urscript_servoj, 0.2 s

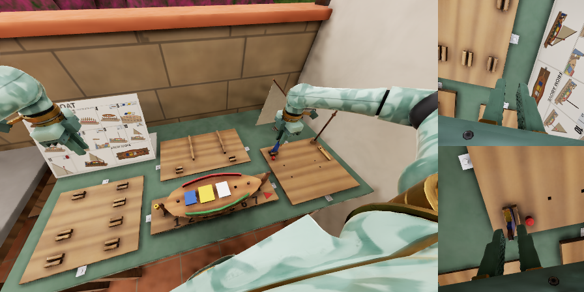R joints 90 75 -101 96 112 -86 -35, 434 -464 99, 0 0 -100, -99 16 0, 17. L joints 92 31 -81 64 121 -115 -29, 601 253 200, 0 0 -100, 99 -16 0, 16. Torso joints 345. Base. Head -24 49. Camera 135 -32 567, 60 -27 -75, -41 -91 0
servoj([1.5741, 1.3115, -1.7706, 1.6692, 1.9491, -1.5092, -0.6037]) # right
rq_move(216) # right
servoj([1.5987, 0.5486, -1.4152, 1.1152, 2.1202, -2.0095, -0.5108]) # left
rq_move(218) # left
set_torso([0.345])
set_base([0.000, 0.000, 0.0000])
set_head([-0.4206, 0.8498])

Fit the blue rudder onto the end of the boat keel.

servoj([1.5447, 1.3027, -1.7748, 1.6582, 1.9229, -1.4655, -0.6189]) # right
